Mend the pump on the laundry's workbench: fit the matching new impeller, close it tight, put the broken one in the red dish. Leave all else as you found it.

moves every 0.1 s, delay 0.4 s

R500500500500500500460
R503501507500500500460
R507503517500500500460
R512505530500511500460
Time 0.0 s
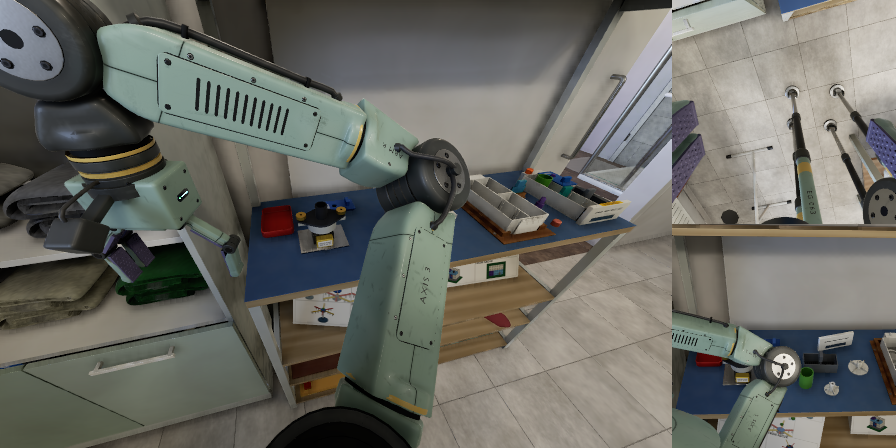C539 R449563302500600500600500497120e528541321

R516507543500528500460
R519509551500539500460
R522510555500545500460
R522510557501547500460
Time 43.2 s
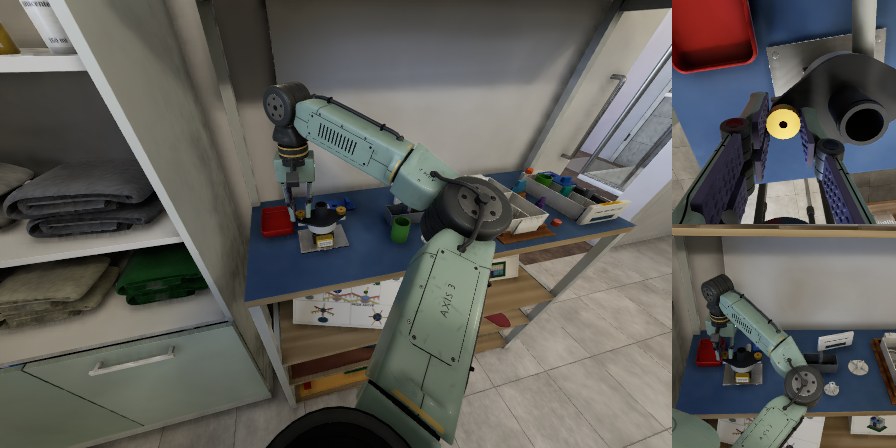C539 R477587370500600500599500517023e546554318

R500499499500445500500e499501501
R500500500500444500500e499498500
R500500500500444500500e499501501
R500499499500444500500e500497499
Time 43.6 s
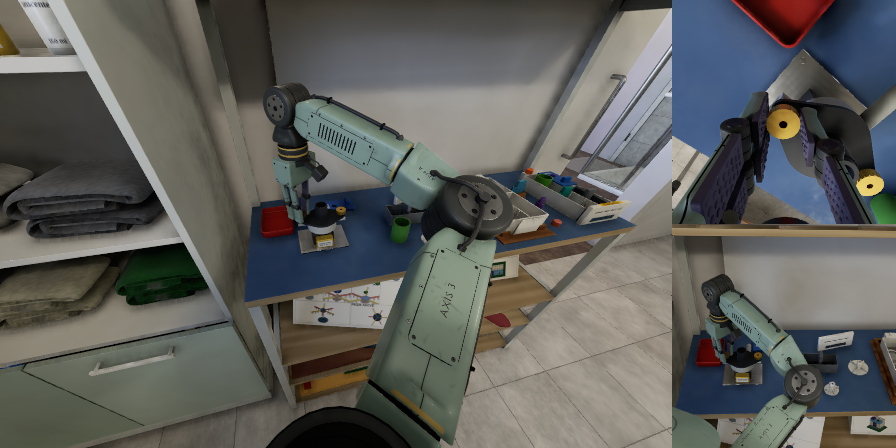C539 R477587370500600500560500580024e546553318

R500500500500444500500e500498499
R500499500500444500500e499506503
R500500500500445500500e500500500
R500500500500443500500e500498499
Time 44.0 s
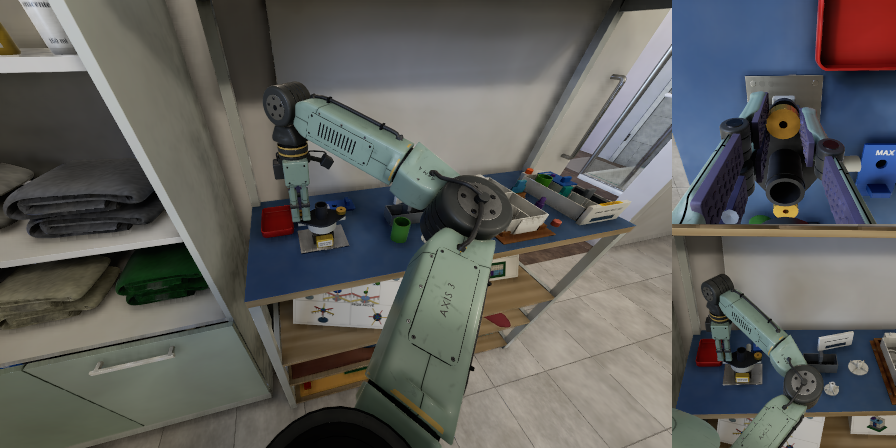C539 R477587370500600500470500595023e545553318

R500499500500443500500e500498499
R500499500500443500500e500498499
R500499500500445500500e500503501
R500500500500445500500e500510504
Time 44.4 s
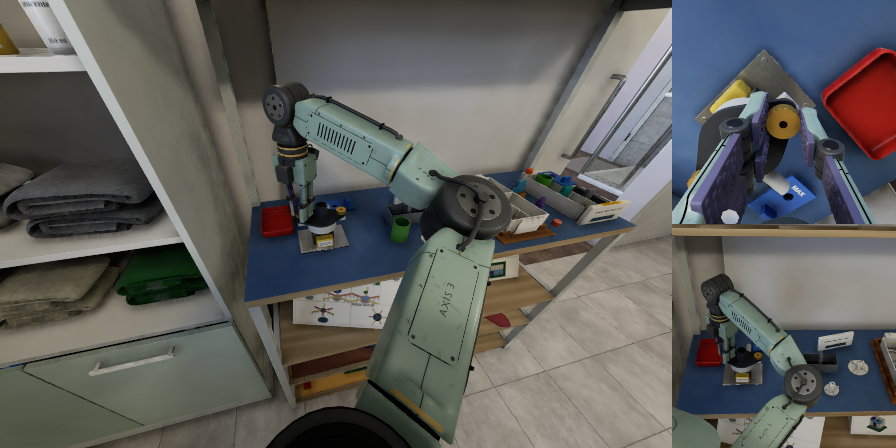C539 R477587370500600500413500550023e545553318

R500500500500455500500
R500500500500468500500
R500500500500482500500e500503501
hold
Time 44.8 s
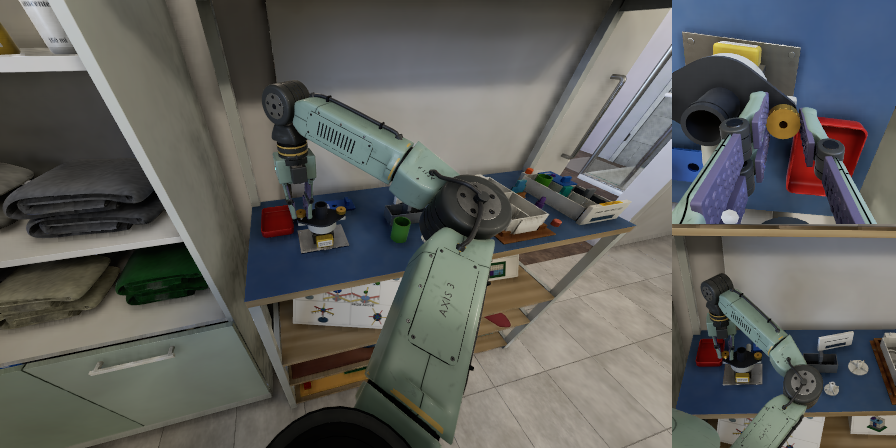C539 R477586370500600500406500466023e545553319

hold
R498493499500509500500
R494487497500520500500
R486489492500535500500e493484498
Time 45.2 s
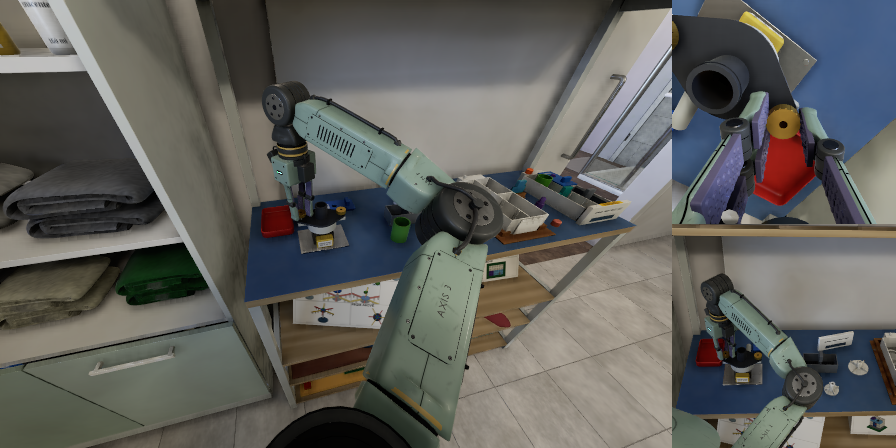C539 R477587370500600500434500425023e545557320

R480495488500549500500e492481497
R477500486500554500500e492482497
R477505486500556500500e491483497
R481513489500556500500e495486496
